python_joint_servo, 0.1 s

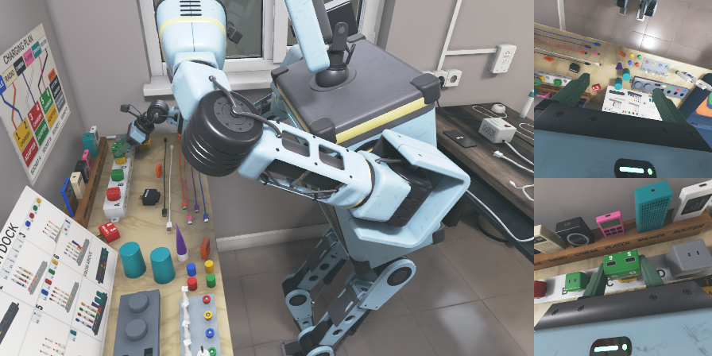R joints 49 41 -4 75 -135 54 -8, 649 -524 897, 76 -1 -65, -1 -100 0, 53. L joints 134 3 -66 85 -67 115 -87, 364 -33 1264, 0 0 -100, 0 100 0, 110. Torso joints 454. Base. Camera 393 699 1580, -20 -79 -58, -97 23 2
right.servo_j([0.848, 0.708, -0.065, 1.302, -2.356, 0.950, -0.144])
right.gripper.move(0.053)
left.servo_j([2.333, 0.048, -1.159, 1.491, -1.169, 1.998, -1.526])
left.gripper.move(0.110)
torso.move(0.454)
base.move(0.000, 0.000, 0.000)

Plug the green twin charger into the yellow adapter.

right.servo_j([0.831, 0.696, -0.072, 1.292, -2.385, 0.898, -0.156])
right.gripper.move(0.043)
left.servo_j([2.335, 0.042, -1.160, 1.478, -1.172, 2.001, -1.533])
